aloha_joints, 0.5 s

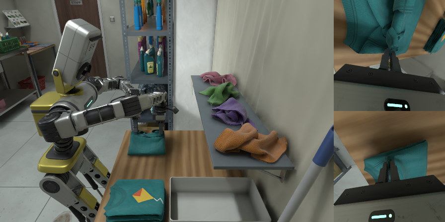R joints 100 -15 -110 60 -71 80 71, 442 118 900, 0 -7 -100, -1 -100 7, 7. L joints 48 69 -59 139 -95 62 64, 298 125 900, 7 -56 -83, -1 -83 56, 6. Torso joints 374. Base. Camera 497 -945 1559, -2 89 -45, 100 2 -1
[0.846, 1.211, -1.033, 2.433, -1.651, 1.084, 1.120, 0.06, 1.750, -0.261, -1.918, 1.044, -1.240, 1.391, 1.244, 0.07, 0.374, 0.000, 0.000, 0.000]

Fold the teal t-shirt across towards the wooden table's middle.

[0.824, 1.242, -1.033, 2.427, -1.637, 1.050, 1.079, 0.07, 1.740, -0.276, -1.919, 1.025, -1.243, 1.385, 1.242, 0.07, 0.374, 0.000, 0.000, 0.000]
